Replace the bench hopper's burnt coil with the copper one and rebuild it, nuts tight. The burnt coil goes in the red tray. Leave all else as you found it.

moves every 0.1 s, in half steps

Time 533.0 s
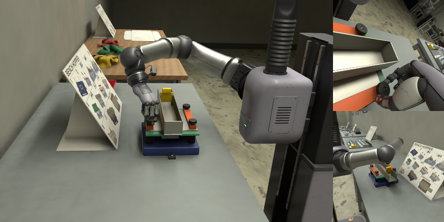C523 R489602483500600501546501411009t511524604i514555605m506537559r492534553e517560560

R504498499498648501500t506529487i504470485m500500497r500500498
R503496497498642501500t506526489i504472487r500500498
R503496497496632501500t506524491i503475489m500500497r500500498
R503496497496624501500t506520493i503478492m500500497r500500498e557414500
R503496497498618501500t505517494i501481493r500500498
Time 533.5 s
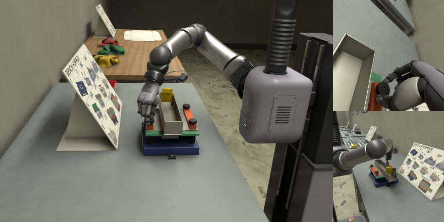C523 R489602483500600501452501412009t511524604i516555605m506537555r492534550e531550570

R503498497498616501500t506515495i500483494m500500498r500500498
R503498495501618502500t506514496i499484495m500501498r500501498
R501498497501624502500t505513497i502486496r500501498
R501496497501636502500
R501496497501648502500r500501499
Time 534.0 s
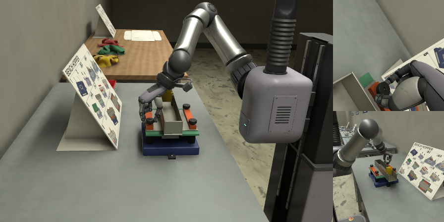C523 R489602483502600500402502483011t513523604i512556605m506538553r492535548e536529555

R501496497501654504500e491436345
R501498497503656503500
R501498496503656503500t503512496i502487496r500501499e477482356
R501498496503656501500
R501498496503656501500t503512497i502488497e469516388
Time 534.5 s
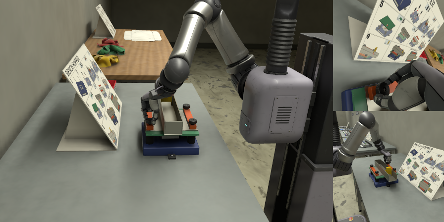C523 R489602483500600499442501581011t513522604i512555605m506538553r492536547e533521526

R503498497503634501500t503514496i502486496
R503496495503586501500t503518495i503482494
R503496497502540499500t503517495i503482494
R501498497t503516495i503483494
Rt502514496i502484495
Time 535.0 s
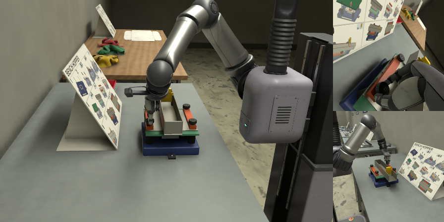C523 R489602483500600500487500599011t514523604i513555605m506538553r492537547e529523515

Rt502513496i502485495
Rt502510497i502488496
R501498497500492500500t501504499i501495499
R501498496500476500500t500499500i500501500e502498512
R499494496500436500500t500498500i500502500
R495488497500394500500t500497500i500502500e521482565
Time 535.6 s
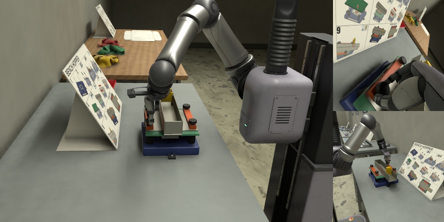C523 R489602483500600500473500596013t514522604i512558606m506538553r492537546e530523517

R496482499500364500500t500496500i500503500e530482596
R496478499500350500500t500496500i501504500m500499504r500498503e530492623
R497484499500346500500t499497500i500503500m500498506r500499504e525510639
R499490498498346501500m500498506r500500505e518534650
R501496497499346503500m500500505r500499505e511558654
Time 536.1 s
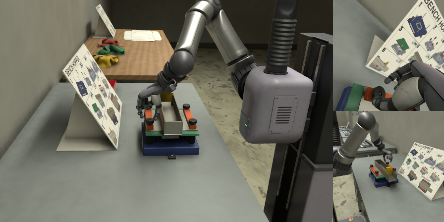C523 R488599483501600500403501526019t513517604i512562606m506536558r492535550e535522541

R502498499499348503500m500501504r500499504
R502500499499356503500r500499503
R500500500499368503500r500499502e493594599
R497500499499376503500e479602577
R497498499499380503500
